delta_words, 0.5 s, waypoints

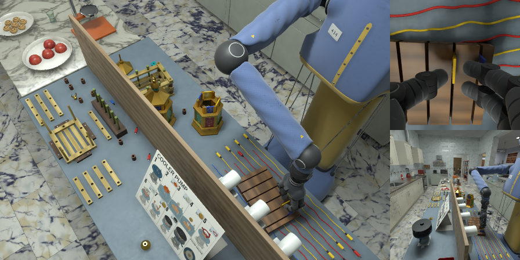R 391 1317 528, 3 100 -5, 46 -5 -89, 18, tips 0 -21 177, 15 20 178, -15 20 178. Base. Camera 2202, 0 83 56, 100 0 0

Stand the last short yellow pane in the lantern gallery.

R down 24 near 1 open 1t500500500i500499500m500500500 B500500500
